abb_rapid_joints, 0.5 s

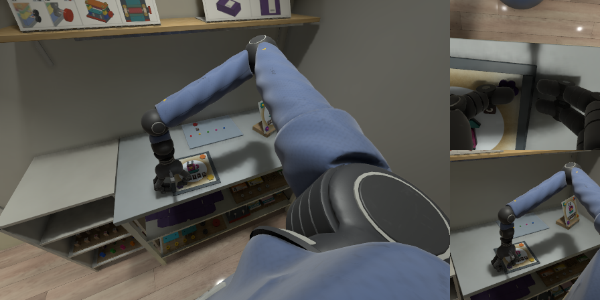R joints 99 41 -117 121 -66 -5 98, 620 -181 817, 1 4 -100, 34 94 4, 29, tips 0 -26 157, 15 26 160, -15 26 160. Torso joints 674. Camera 118 -61 1495, 54 -48 -69, -66 -75 0
MoveAbsJ [99.3,40.6,-116.9,121.4,-66.4,-4.7,97.7], vmax, fine, tool0;
g_MoveTo 29.3;
Set_thumb [0.0,-26.2,156.9];
Set_index [15.2,25.6,159.8];
Set_middle [-15.2,25.7,159.8];
Set_torso [674.2];

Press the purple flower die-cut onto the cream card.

MoveAbsJ [100.5,41.5,-116.1,121.7,-67.2,-3.4,97.4], vmax, fine, tool0;
g_MoveTo 25.4;
Set_thumb [0.0,-24.2,159.6];
Set_index [15.2,21.6,159.8];
Set_middle [-15.2,21.7,159.8];
